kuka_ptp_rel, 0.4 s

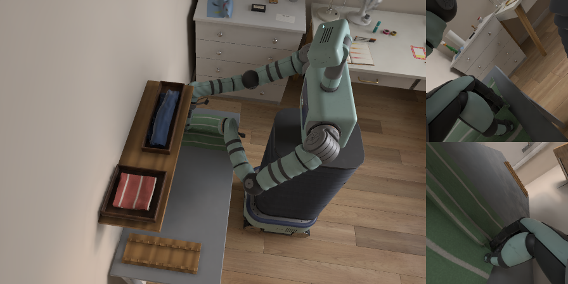R joints 60 9 -19 46 81 -82 -44, 609 -28 814, 13 0 -99, 11 99 1, 6, tips 13 28 105, 17 52 105, 3 42 107. L joints 47 26 -53 99 86 -77 -7, 390 -37 813, 1 -2 -100, 5 100 -2, 17, tips 12 -13 104, 18 -43 105, 4 -41 105. Torso joints 246. Base. Camera 417 903 2111, 3 -55 -83, -99 -11 4

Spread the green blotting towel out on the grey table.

R: GRIP(0.0)
R: SET_thumb({thumb_x 1.1, thumb_y 9.9, thumb_z -4.2})
R: SET_index({index_x 0.0, index_y -8.8, index_z -2.5})
R: SET_middle({middle_x 0.6, middle_y -2.6, middle_z -2.4})
L: GRIP(2.2)
L: SET_thumb({thumb_x 0.3, thumb_y -10.2, thumb_z -1.5})
L: SET_index({index_x -0.5, index_y 3.8, index_z -1.8})
L: SET_middle({middle_x 0.0, middle_y 2.3, middle_z -1.7})
